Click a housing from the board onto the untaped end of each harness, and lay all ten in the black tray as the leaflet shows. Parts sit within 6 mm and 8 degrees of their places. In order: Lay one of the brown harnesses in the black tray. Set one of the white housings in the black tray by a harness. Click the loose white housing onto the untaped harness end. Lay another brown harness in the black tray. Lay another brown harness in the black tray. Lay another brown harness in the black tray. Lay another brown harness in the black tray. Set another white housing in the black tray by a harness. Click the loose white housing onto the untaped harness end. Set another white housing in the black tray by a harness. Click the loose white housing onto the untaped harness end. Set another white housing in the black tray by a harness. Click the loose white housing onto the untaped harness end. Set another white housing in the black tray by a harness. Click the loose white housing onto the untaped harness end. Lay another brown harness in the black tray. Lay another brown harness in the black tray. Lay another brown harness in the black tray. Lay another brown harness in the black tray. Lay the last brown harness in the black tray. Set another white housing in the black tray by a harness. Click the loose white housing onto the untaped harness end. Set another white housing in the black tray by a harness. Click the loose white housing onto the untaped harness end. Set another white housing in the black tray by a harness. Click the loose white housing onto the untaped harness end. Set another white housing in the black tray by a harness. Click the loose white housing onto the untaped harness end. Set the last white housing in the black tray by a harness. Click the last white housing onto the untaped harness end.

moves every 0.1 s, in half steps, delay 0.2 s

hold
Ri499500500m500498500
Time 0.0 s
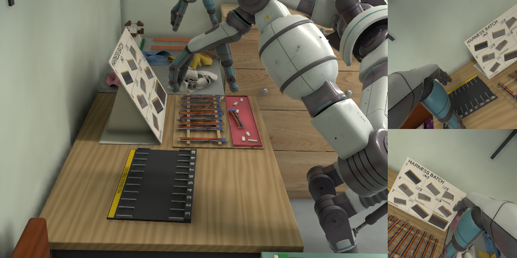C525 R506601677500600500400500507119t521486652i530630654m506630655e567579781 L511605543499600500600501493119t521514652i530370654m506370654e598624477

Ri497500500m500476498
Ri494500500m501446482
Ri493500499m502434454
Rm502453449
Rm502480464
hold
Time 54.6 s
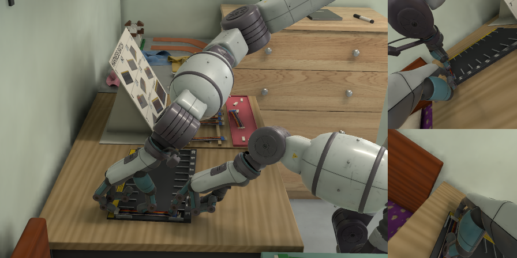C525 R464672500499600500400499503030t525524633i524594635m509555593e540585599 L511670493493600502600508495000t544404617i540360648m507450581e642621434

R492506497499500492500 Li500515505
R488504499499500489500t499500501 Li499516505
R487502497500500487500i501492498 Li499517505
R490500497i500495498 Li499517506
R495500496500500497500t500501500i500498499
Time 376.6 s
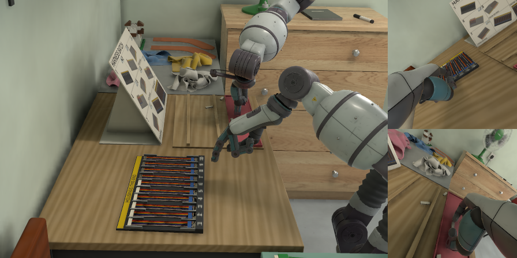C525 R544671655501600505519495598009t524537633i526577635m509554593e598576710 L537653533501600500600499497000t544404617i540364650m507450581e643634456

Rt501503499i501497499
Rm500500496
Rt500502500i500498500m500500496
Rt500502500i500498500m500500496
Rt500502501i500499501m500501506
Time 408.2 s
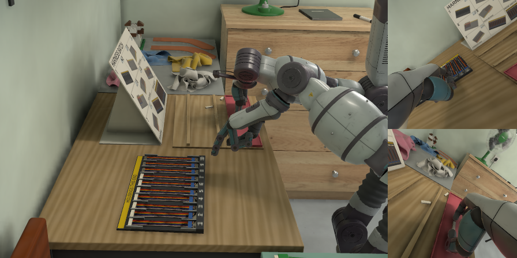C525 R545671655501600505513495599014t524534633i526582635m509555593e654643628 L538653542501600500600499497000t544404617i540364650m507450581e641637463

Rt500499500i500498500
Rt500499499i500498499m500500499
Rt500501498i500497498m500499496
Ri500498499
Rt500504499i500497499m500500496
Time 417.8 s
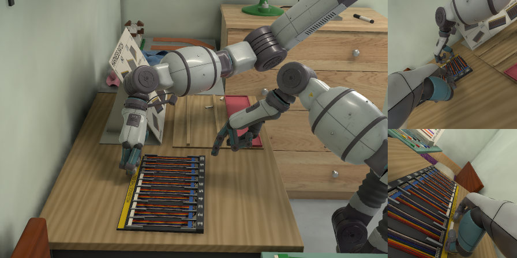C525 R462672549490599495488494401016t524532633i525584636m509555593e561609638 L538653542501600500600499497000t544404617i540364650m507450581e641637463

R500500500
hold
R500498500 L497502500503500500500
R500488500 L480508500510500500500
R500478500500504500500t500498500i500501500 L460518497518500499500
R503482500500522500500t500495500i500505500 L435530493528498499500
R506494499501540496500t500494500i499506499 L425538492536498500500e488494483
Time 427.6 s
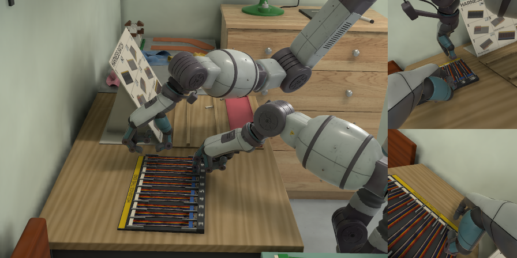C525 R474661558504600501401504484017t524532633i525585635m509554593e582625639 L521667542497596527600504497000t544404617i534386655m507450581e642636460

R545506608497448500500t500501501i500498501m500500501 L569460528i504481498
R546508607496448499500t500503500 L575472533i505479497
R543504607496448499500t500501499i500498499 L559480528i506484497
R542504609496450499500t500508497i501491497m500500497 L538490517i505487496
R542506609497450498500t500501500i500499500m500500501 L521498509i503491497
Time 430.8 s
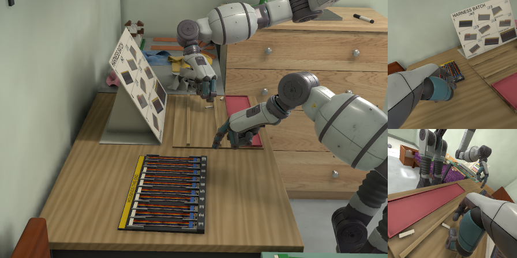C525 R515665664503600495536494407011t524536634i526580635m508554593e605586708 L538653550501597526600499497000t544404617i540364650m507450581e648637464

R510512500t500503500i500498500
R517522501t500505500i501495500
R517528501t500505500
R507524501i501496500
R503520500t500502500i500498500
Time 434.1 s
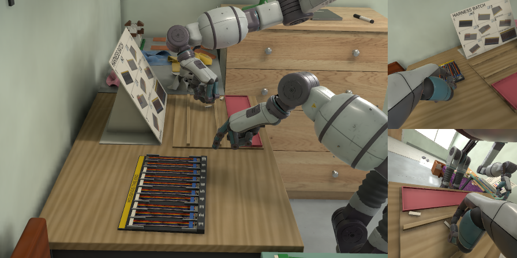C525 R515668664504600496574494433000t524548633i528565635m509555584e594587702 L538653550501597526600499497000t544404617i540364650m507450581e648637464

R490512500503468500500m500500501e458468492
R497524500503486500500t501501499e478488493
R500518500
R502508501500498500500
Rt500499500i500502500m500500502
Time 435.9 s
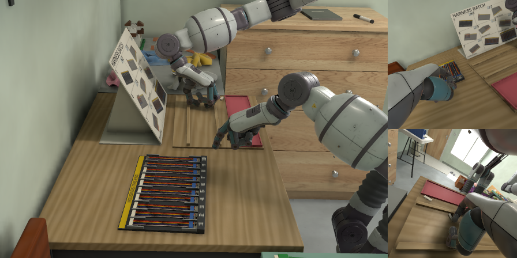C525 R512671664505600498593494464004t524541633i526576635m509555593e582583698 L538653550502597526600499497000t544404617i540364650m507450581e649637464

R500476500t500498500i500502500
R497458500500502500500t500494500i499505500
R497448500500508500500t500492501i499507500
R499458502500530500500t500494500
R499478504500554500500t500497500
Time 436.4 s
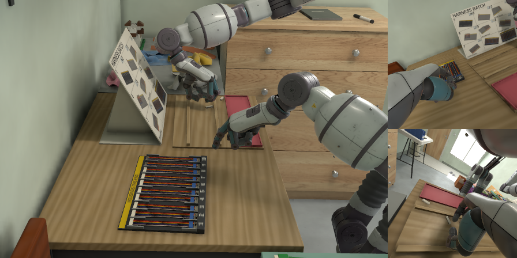C525 R512665664505600498593495463009t524537633i526580635m509555593e583581699 L538653550502597526600499497000t544404617i540364650m507450581e648637464

R499494507498568499500
R499498507498572499500e548494532
R498500509500574500500
R499500507499574502500
R499500504499574502500
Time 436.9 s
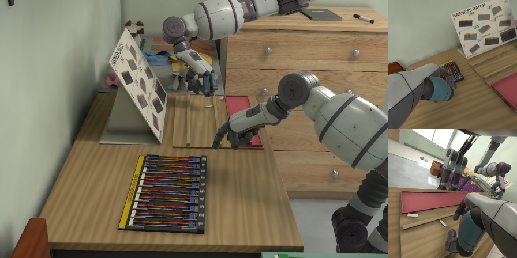C525 R512660665504600497563495422016t524533633i525584636m509555593e591579705 L538654550502596526600499497000t544404617i540364650m507450581e649637464

R499500507499574502500
R499500507498572503500e569472538
R499500507498572503500
R498502506499570502500
R501508506499564502500
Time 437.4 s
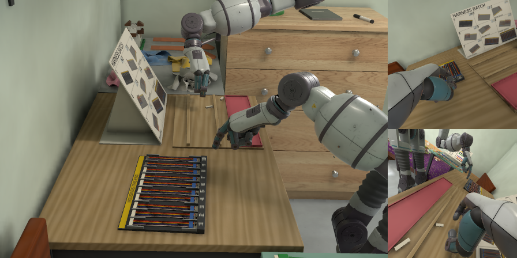C525 R511660666501600496503496400016t524533633i525584636m509555593e607575715 L538653550502596526600499497000t544404617i540364650m507450581e649637464

R500514503498544503500
R502522501498524503500
R500522500499510502500
R499516502500506503500
hold
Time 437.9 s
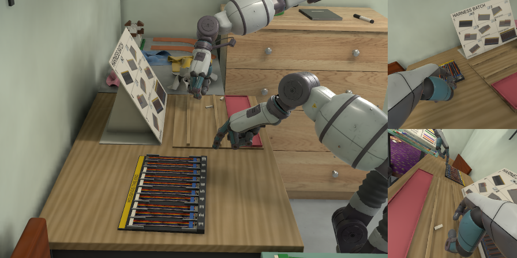C525 R511663667499600495463495407016t524533633i525584636m509555593e618570720 L539654550502596526600499497000t544404617i540364650m507450581e649637464

hold
R500500500500500500500
hold
hold
hold
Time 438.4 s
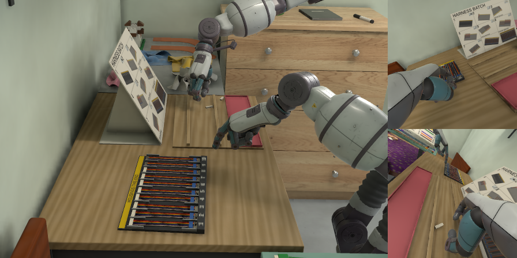C525 R511665667498600495462495408016t524533633i525584636m509555593e619570720 L538653550501597526600499497000t544404617i540364650m507450581e648637464

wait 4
R500498500
hold
hold
hold
R501484498500494500500t500501500i500499500
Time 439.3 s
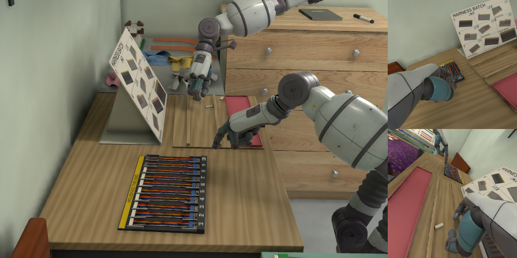C525 R511664667498600495462495408016t524533633i525584636m509555593e619570720 L538653550502597526600499497000t544404617i540364650m507450581e649637464

R502470497500484500500t501504499i501495498m500500499
R505472496500464500500t500501500i500498500m499500500e476498494
R508490496500446500500t500502499i500497499m500500499e459516484
R509500495498436499500t500507498i501493498m500500497
R511504496500432497500t500501500i500500501m500500501
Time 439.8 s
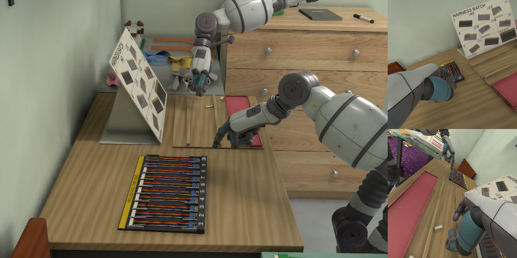C525 R512660667499600495479495402012t524535633i526581635m508554593e617569720 L539653550501597526600499497000t544404617i540364650m507450581e648637464

R509502495501432498500t500502500i500497500m500500499
R509504495501438498500t499497501i499504501m500500502
R506514495500458497500t500498501
R504522498501478496500
R503522500502490497500
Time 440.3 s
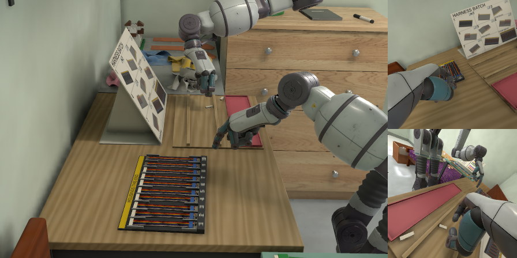C525 R515661666501600494535494406009t524537632i526579635m508554592e605576713 L538653550502597526600499497000t544404617i540364650m507450581e648637464

R501516498
R500508500502498501500
R500504500
hold
hold
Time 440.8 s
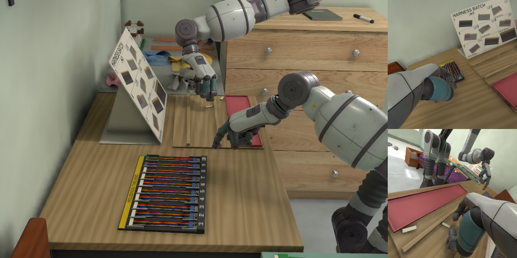C525 R515665665502600495541495409011t524536633i526581635m508554593e602579711 L538653550502597526600499497000t544404617i540364650m507450581e648637464

R511514496500498500500t500504500i501497500
R521526493t500506500i501495500
R519534495
R508528499i500496500e498506496
R500520500t500499499i500499499m500500499e494504495
R499512502t500498500i500499500m500500501e495502496
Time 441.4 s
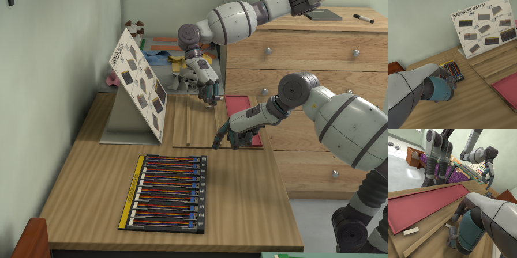C525 R518669665502600496542495409004t524541633i527576635m508554593e603580710 L538654550502597526600499497000t544404617i540364650m507450581e649637464

Ri500501500m500500501e498502499
Rt500501500i500499500m500500499
R501504498t500503499i500497499m500499496
hold
Rm500500496
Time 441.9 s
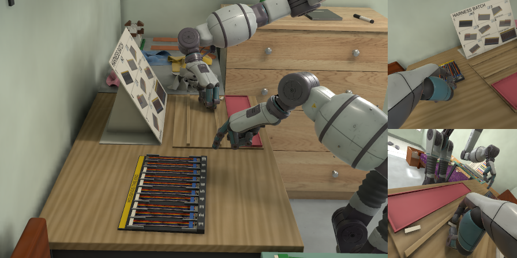C525 R518672665503600495542494409004t524540633i527575634m508554593e602581710 L538654550502597526600499497000t544404617i540364650m507450581e649637464

Rt500501500i500498500m500500496
Rt500501500m500500496
Rt500501500i500498500m500500496
Rt500502500m500500496
Ri500498500
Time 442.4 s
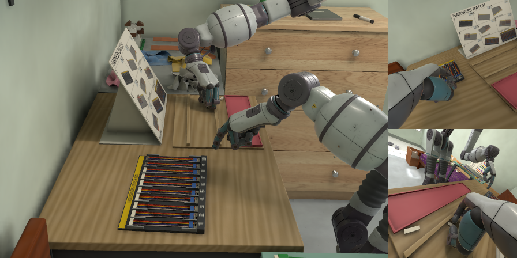C525 R518672664503600495542494409000t524543632i527572634m509554586e602581710 L538654550502597526600499497000t544404617i540364650m507450581e649637464

Rm500501498
Rt500501500i500498500m500501498
Rt500501500i500498500m500501499
Ri500498500
Rt500502500i500498500
Ri500498500
Rt500502499
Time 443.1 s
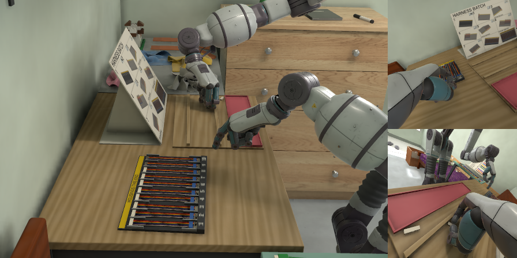C525 R518672664503600495542494409000t524546632i527570634m509555581e602581710 L538654550502597526600499497000t544404617i540364650m507450581e649637464

Ri500498499
hold
hold
Ri500498500
hold
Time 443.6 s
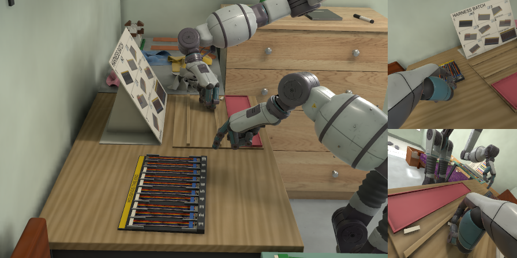C525 R518672664503600495542494409000t524547632i527569634m509555581e602581710 L538653550502597526600499497000t544404617i540364650m507450581e649637464

hold
R502490501500498500500t500502500
R499478502500492500500
R492480501500472500500
R486492499500452500500t500501500m500500501
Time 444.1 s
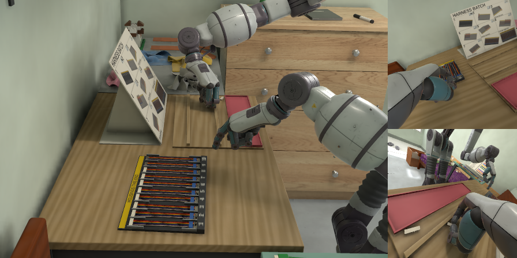C525 R518671664503600495543494410000t524547632i527568635m509555581e602581710 L538654550502597526600499497000t544404617i540364650m507450581e649637464

R481502495500436500500m500500502
R478500496501428498500m500500503
R480500497501428498500
R482502497501436498500t500502499i500498499e440498466
R490514497503458500500m500500499
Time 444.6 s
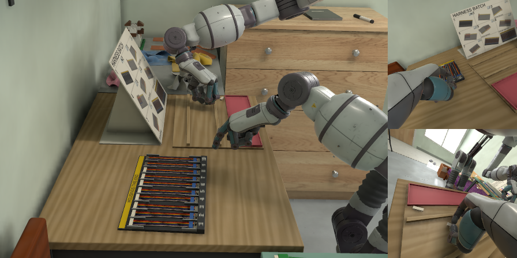C525 R514669664504600496580494441000t524547633i527568635m509555584e591582703 L538653550502597526600499497000t544404617i540364650m507450581e648637464

R494524498503478500500
Rm500500498
R499508502m500500499
Rt500501500i500499500m500500501
R500504500t500499500i500499500m500500501
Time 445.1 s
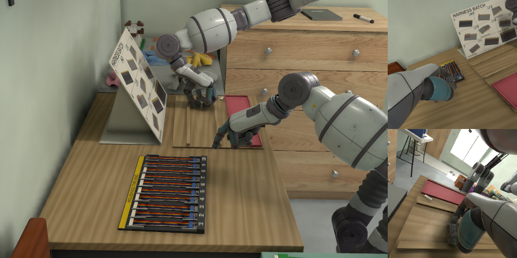C525 R512672664505600498593495464000t524547633i527569635m509555583e582583697 L538653550501597526600499497000t544404617i540364650m507450581e648637464

Ri500501500
Rt500498500
Ri500502499
R500504500t500495501i499503500
Rt500492501i499505500m500500503
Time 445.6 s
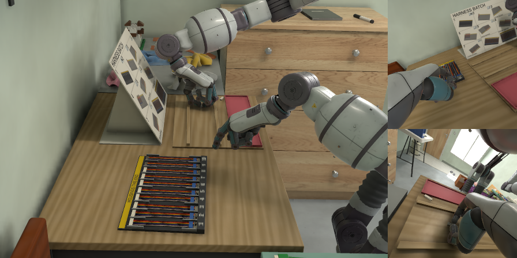C525 R512672664505600498593495464000t524547632i527570635m509555583e582583697 L538653550502597526600499497000t544404617i540364650m507450581e648637464

Rt500491501m500499506
Rt500491501i499503500m500500507
Rt501492502m500500503
Rm500500503
Ri500501501
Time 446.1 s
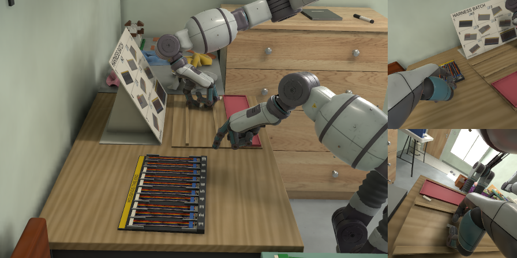C525 R512672664505600498593495464004t524541632i527575635m509554590e582583698 L539653550501597526600499497000t544404617i540364650m507450581e648637464

Rt500498501m500500503
Rt500501500i500499500m500500501
Rt500503499i501497499m500500497
Rt500503499
R500502500t500500501i500501501m500500501 L500500500
R500490500i499503501
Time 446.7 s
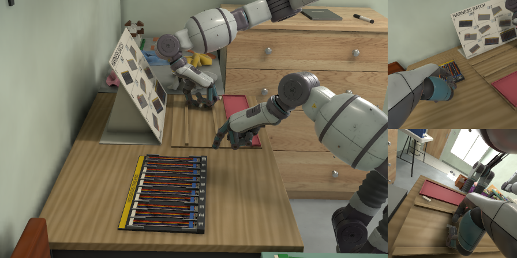C525 R512672664505600498593495464002t525541632i527574635m509554590e582583697 L538653550502597526600499497000t544404617i540364650m507450581e648637464

R500484500t499498501i499504501
Ri499502500
hold
R500500500i500499500
R500496500t500498500i500502500
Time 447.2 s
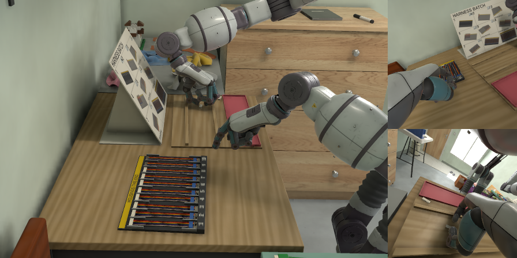C525 R512670664505600498593495464005t524540633i526577635m509554592e583583698 L538653550501597526600499497000t544404617i540364650m507450581e648637464

R500482500t500495500i499505500
R500470500t500493500i499507500
R500464500
R500468500500508500500
R499474502500532500500
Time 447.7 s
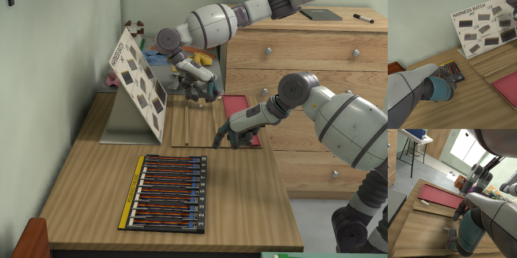C525 R512665664505600498593495464013t524535633i526582635m509554592e583581699 L538653550501597526600499497000t544404617i540364650m507450581e648637464

R499480504500556500500
R499488507500570500500
R499496507498574499500
R499500507497574500500e557488537
R499500507499574502500
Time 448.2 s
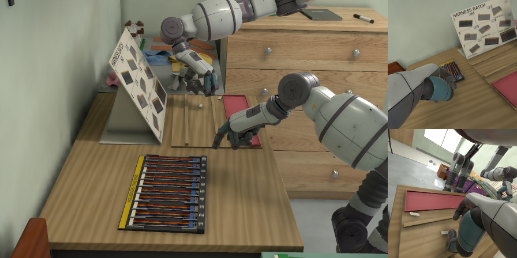C525 R511660665504600498571496430015t524533633i525583635m509554592e589579704 L538653550502596526600499497000t544404617i540364650m507450581e649637464

R499498507499574502500
R499500507498576503500
R499500507498576503500
R499502507499574502500
R499506504499570502500e563464533
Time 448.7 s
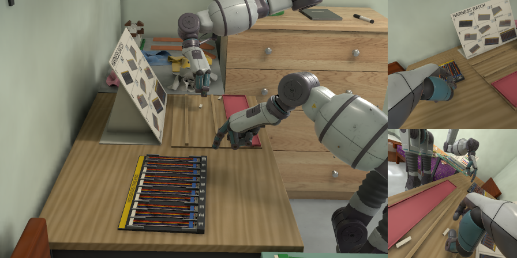C525 R511660666501600496513496401015t524533633i525583635m509554592e605576713 L538653550502596526600499497000t544404617i540364650m507450581e649637464

R499514504498562503500
R499524504498540503500
R502530501498518503500
R500524500499506502500
R500514500500504500500
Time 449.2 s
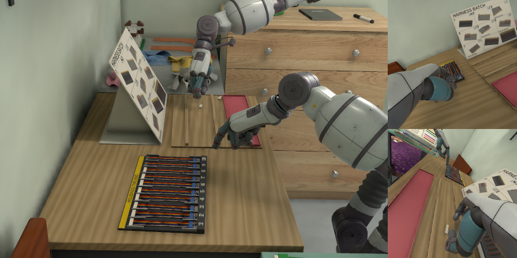C525 R511663667499600495464495407015t524533633i525583635m509554592e618570720 L539653550502596526600499497000t544404617i540364650m507450581e649637464

R500508500
hold
R502502501
hold
hold
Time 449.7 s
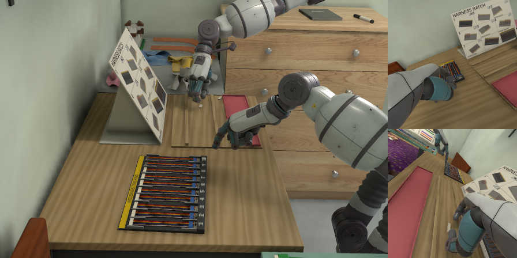C525 R511666667499600495462495408015t524533633i525583635m509554592e618571720 L538653550502597526600499497000t544404617i540364650m507450581e648637464

hold
R502508497500490500500
R502518494499480502500
R502526494500482500500
R500526497
R500520500502498501500
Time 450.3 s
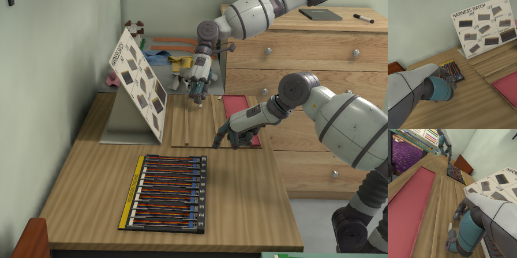C525 R511668667498600495468494405015t524533633i525583635m509554592e617573719 L539653550502597526600499497000t544404617i540364650m507450581e649637464

R501512498
R500504500500498500500
hold
R500502500
Rt500502500i500498500
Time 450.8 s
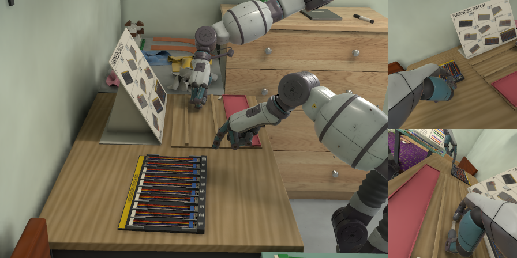C525 R511672666498600495473495404015t524533633i525583635m509554592e616576717 L539653550501597526600499497000t544404617i540364650m507450581e649637464

Rt500505500i500495500
Ri501495500
Ri501495500
Rt500498500i500499499
Rt500500499i500497498m500500498
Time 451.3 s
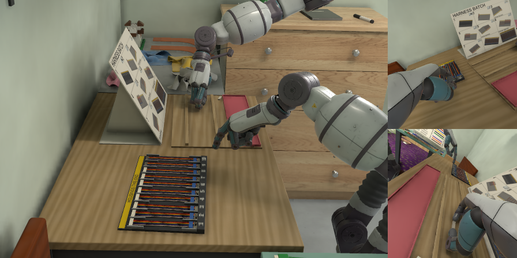C525 R511672667499600495473495404010t524536633i526580636m509554592e616576717 L539653550502597526600499497000t544404617i540364650m507450581e649637464

Rt501501499m500499496
Rt501503499i501497499
Rm500500496
Rm500500496
Ri500497499m500500496
R500500500m500500496
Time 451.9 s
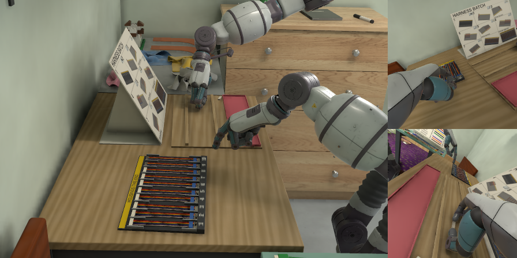C525 R511672666499600495473495404010t524536633i527578635m509553588e616576717 L538653550502597526600499497000t544404617i540364650m507450581e649637464

R500498500
R500492500
R500480500m500501498
R498464499
R497448488e500470513
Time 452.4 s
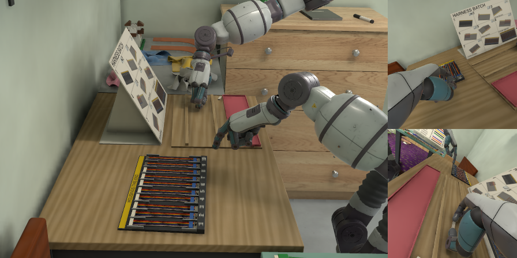C525 R511672667499600495473495404010t524536633i526578635m509554583e616576717 L538654550502597526600499497000t544404617i540364650m507450581e649637464

R492440471
R485458438500498503500
R478488407
R473500391499496502500
R471498391500496503500
